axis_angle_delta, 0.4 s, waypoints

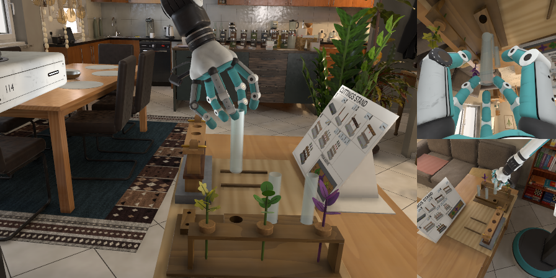R 577 54 293, 46 -21 -86, 88 25 41, 61, tips 0 -55 147, 52 -17 147, 13 15 149, -24 33 146, -18 -8 149. Base. Camera 527 -672 475, -1 95 -32, 100 1 2

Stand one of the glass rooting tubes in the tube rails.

position: -2.7 8.0 4.8; rotation: -0.01 -0.01 1.00 6.1; gripper: 4.7; thumb: 0.0 0.0 0.0; index: 0.0 0.0 0.0; middle: -1.0 -1.0 -0.7; ring: 0.0 0.0 0.0; little: 1.2 0.7 -0.6
base: 0.0 0.0 0.0
